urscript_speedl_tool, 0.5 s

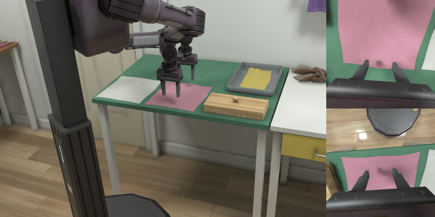R -20 803 1576, 0 100 0, -92 0 39, 60. L 59 803 1748, 0 100 -1, -92 0 39, 60. Base. Camera 862, -3 49 87, 100 7 0

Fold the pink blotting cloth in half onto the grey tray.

speedl(in_tool([-0.002, -0.001, 0.031, 0.00, 0.00, 0.00]), a=5) # right
rq_move(116) # right
speedl(in_tool([-0.002, -0.005, 0.032, 0.00, -0.01, 0.02]), a=5) # left
rq_move(115) # left
set_base([0.000, 0.000, 0.000])
